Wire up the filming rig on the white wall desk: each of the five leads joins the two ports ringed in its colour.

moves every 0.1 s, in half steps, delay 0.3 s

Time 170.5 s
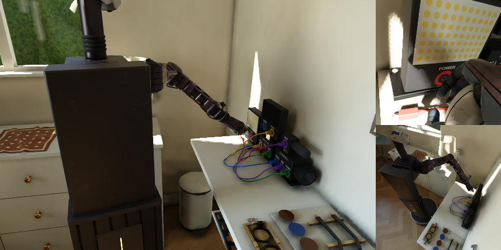C523 R567636548532588535584490447010t514523591i514555592m505537562r492533555l482533550e480559538

R511544502509490496500
R503534500
R489518498500494500500
R476506495497490500500
R467502492496484501500
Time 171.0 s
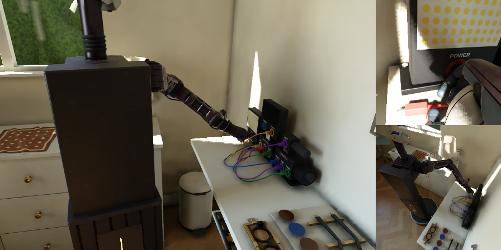C523 R571645550532581549590491457010t514523591i514555592m505537562r492533555l482533550e482573534

R466502491496482501500e485492506
R467502492495484504500r500501500e490486507
R471500494497486502500
R479500496
R488498497t498498501
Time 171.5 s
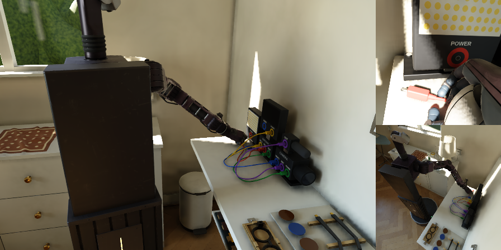C523 R566648549527582551593490466009t515524590i514555592m505537562r492533556l482533550e479575534

R497488500498496501500
R502478499498494501500
R503480498r499499500
Rt501500500r500499500
R499496498
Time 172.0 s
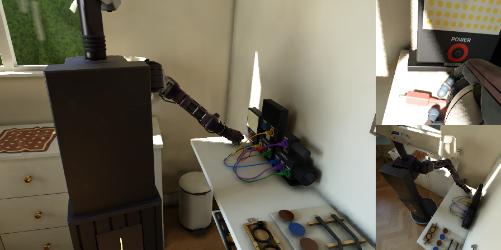C523 R562647549523583551596491472010t514523591i514555592m505537562r492534556l482533550e477574535

hold
hold
R502486499496486501500t500502499i500498499
R503474498494474502500t500505498i501496498m500500498r500501498l500500499
R505466496491466504500t500501499i500499499m501500500r500501500l500499500
R504468495491466504500t500503499i500497499m500500499r500500499l500500499
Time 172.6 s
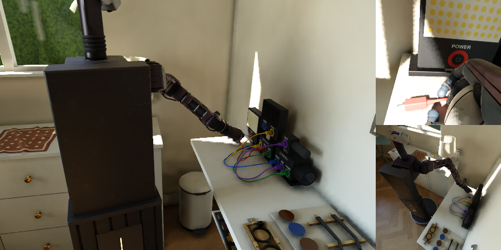C523 R563645549521583551596491474011t514523591i514555592m505537562r492533556l482533550e478571535

R504468495491466504500t500503499i500496499m500500497r500500497l500500498
R502470493492468503500m500500497r500500497l501500498e532472499
R501480494495478504500t500499501i500501501m500500502r500500501l500500501e526480498
R499490496t500501500i500499500m500500502r500500501l500500501
Rt500499501i500502501m500500502r500500502l500500502
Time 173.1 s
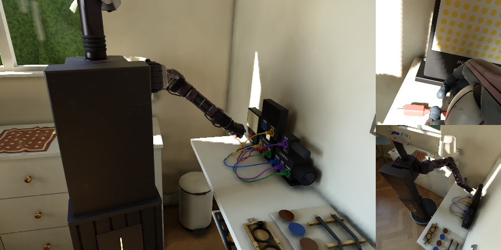C523 R564639548507587549600493498005t514527589i515551590m505537560r492534554l482533549e484566536

Rm500500502
Rt500499501r500500501
R501504502500494500500
R506514505499484498500
R509526508500474497500
R509532508500468497500
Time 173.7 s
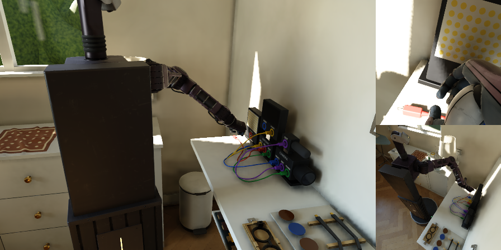C523 R564636547501588547600494508004t514527590i515552591m505536562r492534555l482533550e487563536

R506536508502472499500
R502536506500482500500e513550478
R499534506500492500500e500550480
R496528505e491542484
R497518502e494528489
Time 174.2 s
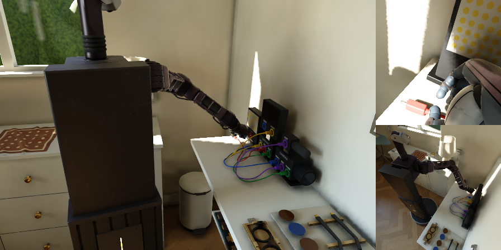C523 R565642549493588547596493527005t514527590i515552591m505536563r492534555l482533550e491571532

R497508500
hold
hold
Rt499505501i500496501
hold
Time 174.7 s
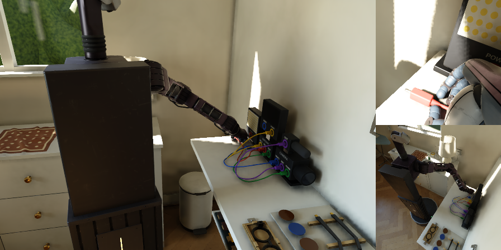C523 R565648550492588547595493530005t515527590i515552591m505536563r492534555l482533550e490579529

Ri500495500
Rt499503500i500494500
Rt499498499i500499499
Rt500502499i501496498m500500499l500500499
Rt500505497i501494496m500500497r500500497l500500498
Rt500505498
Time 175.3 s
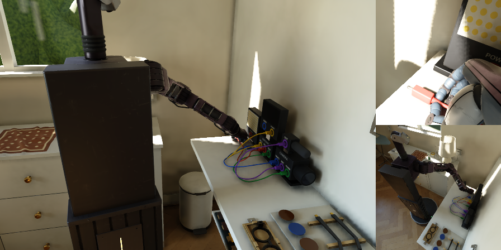C523 R565648550492588547595493530000t515531591i515547593m505536563r492534555l482533550e490579529

Rm500500497l501500498
Rt500503499i501497498m500500497r500500498l501501498
Rt499502500i500498499r500500498
Rm500500498l500500498
Rr499501499l500500499
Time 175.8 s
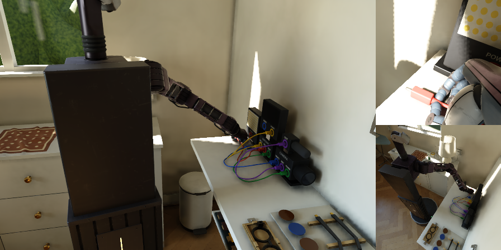C523 R565648550492588546595493530000t515531590i516546591m505536559r492534552l482533548e490579529

Rt500502499i501497498
R497492500t500503499i501496498m500501499
R494476499i501495498r500501499l500501499
R492464499500508500500t499502499i500497499
R488464497500522500500t500502499
R486472495500534500500m500500501r500500501l500500501
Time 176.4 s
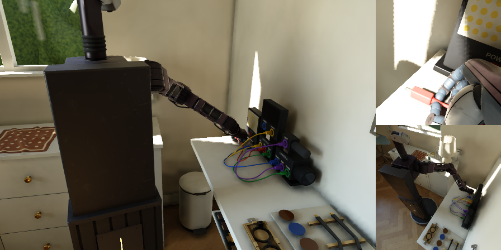C523 R565648550492588546595493530000t515531590i516547592m505537556r491535550l482533546e490579529

R486478495500540500500
R486482495500542500500
R485484494500544500500
R484484492500544500500
R481486492500544500500
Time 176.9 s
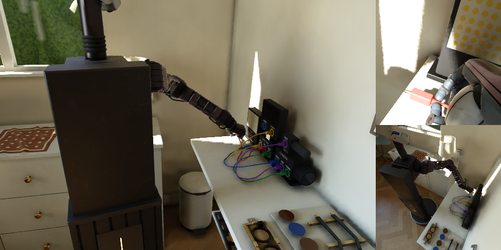C523 R563641550501588547599494509000t515531590i516546592m505537557r492535550l482534546e482570535

R481488492500544500500
R480490490500544500500
R480490490500544500500
R480490487500544500500
R480492487500544500500
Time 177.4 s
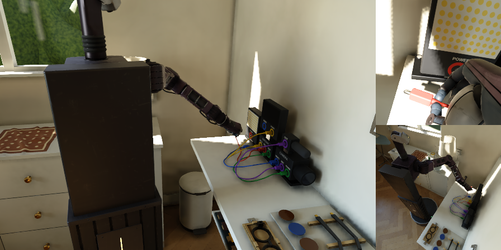C523 R560638548518588544596494474000t515531590i516546592m505537557r492535551l482534546e475562538

R482494486500544500500
R482496486498544501500
R485496484498544501500
R488498481500544500500
R494500479500544500500
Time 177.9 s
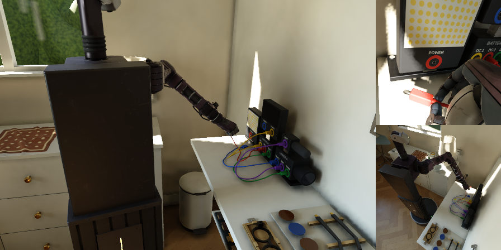C523 R557636545531588536583494445000t515531590i516546592m505537557r492535551l482534546e472557540

R500502480500544500500
R507504482500544500500
R512504486500544500500
R514504489500544500500
R517502492500544500500e542528489
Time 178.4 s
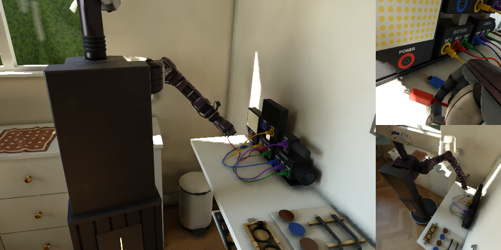C523 R555636541542588522556494417000t515531590i516546592m505537557r492535551l482534546e476554539

R518502494500544500500e539540486
R522502496500540500500e541548482
R530504497500532503500e549548476
R539504498501520502500e551546474
R542502499500508500500e546540475
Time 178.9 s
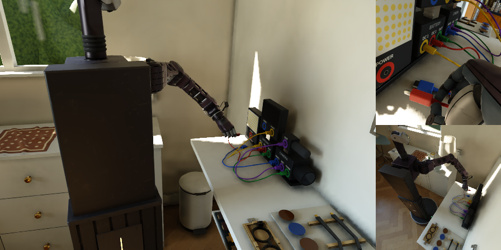C523 R559637539547588505523494403000t515531590i516546592m505537557r492535551l482534546e485561537

R531500502e533528480
hold
hold
R499498498
hold
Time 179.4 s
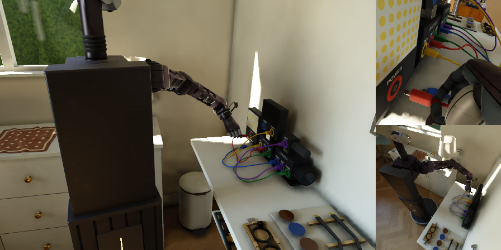C523 R567638539546589500512494401000t515531590i516546592m505537557r492535551l482534546e492568533

hold
hold
hold
hold
hold
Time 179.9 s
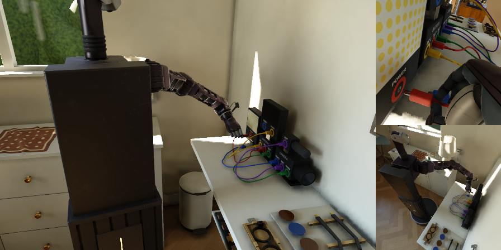C523 R568638539547588500512494401000t515531590i516546592m505537557r492535551l482534546e493569532

hold
hold
hold
hold
hold
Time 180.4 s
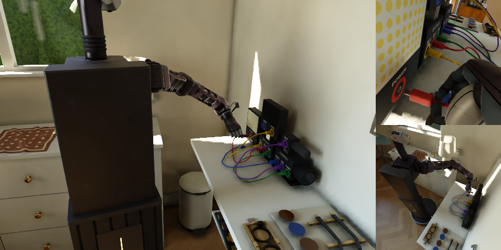C523 R568638539547588500512494401000t515531590i516546592m505537557r492535551l482534546e493569532

hold
R500498497502500499500
R504498499500500497500
R506498498e505514494
R507498500e508516491
R506498498e510514493
R507498500
R507498500
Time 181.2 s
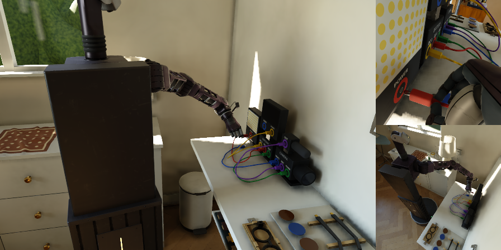C523 R569638539548588500512494401000t515531590i516546592m505537557r492535551l482534546e494570532

R507498500
hold
R503498498
Rt501503499i501496498
Rt501504499m500500499r500500499l500500499
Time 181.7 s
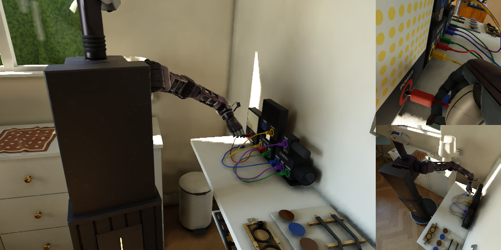C523 R570638540548588500512494401000t514531590i515546592m505537557r492535551l482534546e495571530

Rt501504498i501495497m500500498r500500498
R504500499t501505498l500500498
R507500500m500500498r500501498
R511500502m500500498l500501498
R514498499
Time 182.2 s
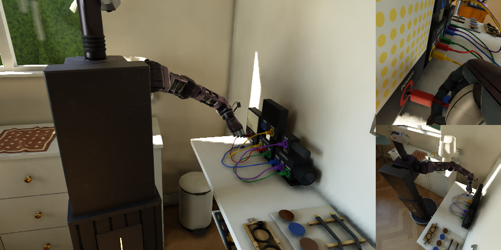C523 R570638540548588500512494401000t514532590i516546592m505537555r492535549l482534545e496572530

R517498500502500499500
R519498498
R517500500
R518498501
R523498500
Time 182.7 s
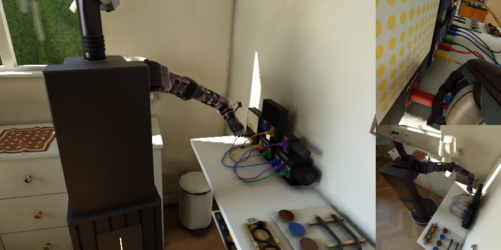C523 R572638540548588500511494401000t514532590i516547591m506537553r492536548l481535543e498573529

R526498501
R528498501r500500499
hold
R522498499
R511498494
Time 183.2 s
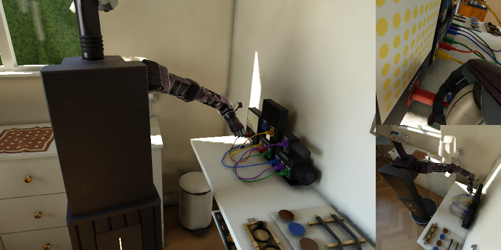C523 R572639541548588500511494401000t514534589i515549591m506537553r492536548l481535543e502574526

R502498493
R497496492
R495496494
R495496494
hold
